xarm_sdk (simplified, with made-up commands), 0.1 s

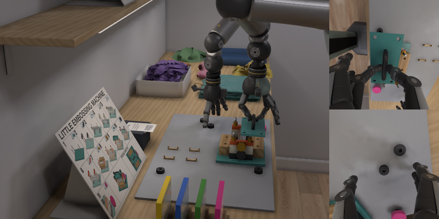R 518 -222 52, 0 0 -100, -27 -96 0, 126, tips 0 -73 146, 23 73 147, 0 73 147, -23 102 129. L 347 52 176, 0 0 -100, 100 2 0, 6, tips 0 14 144, 23 -78 145, 0 -10 146, -23 -78 145. Base. Camera 337 1568 765, 19 -92 -35, -98 -21 -1
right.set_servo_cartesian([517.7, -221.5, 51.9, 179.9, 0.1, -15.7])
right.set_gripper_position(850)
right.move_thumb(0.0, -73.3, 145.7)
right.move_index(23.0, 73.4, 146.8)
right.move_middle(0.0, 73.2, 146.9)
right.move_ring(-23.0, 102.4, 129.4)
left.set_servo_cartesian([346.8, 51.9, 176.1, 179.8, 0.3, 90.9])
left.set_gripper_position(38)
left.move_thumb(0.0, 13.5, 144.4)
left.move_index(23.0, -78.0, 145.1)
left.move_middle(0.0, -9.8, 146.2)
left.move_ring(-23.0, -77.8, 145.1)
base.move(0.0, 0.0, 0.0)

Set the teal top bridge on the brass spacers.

right.set_gripper_position(787)
right.move_thumb(0.0, -66.3, 144.7)
right.move_index(23.0, 65.4, 146.8)
right.move_middle(0.0, 65.2, 146.9)
right.move_ring(-23.0, 102.0, 129.8)
left.set_servo_cartesian([353.9, 43.4, 176.5, 179.8, 0.3, 90.9])
left.set_gripper_position(0)
left.move_thumb(0.0, -4.3, 135.5)
left.move_index(23.0, -77.8, 145.2)
left.move_middle(0.0, 17.4, 131.2)
left.move_ring(-23.0, -78.5, 144.7)
base.move(0.1, 0.1, 0.0)
